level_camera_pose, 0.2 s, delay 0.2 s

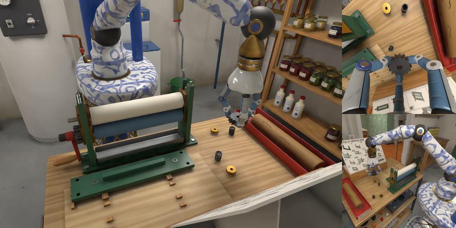R 198 357 541, 0 100 -1, 79 0 -61, 40, tips 0 -26 146, 25 15 146, -25 15 146. Base. Camera 519, 1 54 84, 100 -2 0
R550589385500600499579500439040t500500500i500500500m500500500 B500500500

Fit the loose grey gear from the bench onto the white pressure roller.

R534569385499600500580500439026t500527487i469481481m532479480
